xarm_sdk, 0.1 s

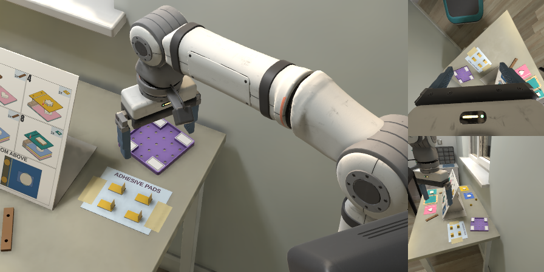R 448 113 1104, 0 0 -100, 0 100 0, 110. Camera -157 452 1933, 53 -38 -76, -51 -86 7
arm.set_servo_cartesian([447.8, 112.9, 1103.6, -180.0, 0.0, 180.0])
arm.set_gripper_position(850)

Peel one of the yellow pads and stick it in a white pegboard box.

arm.set_gripper_position(541)
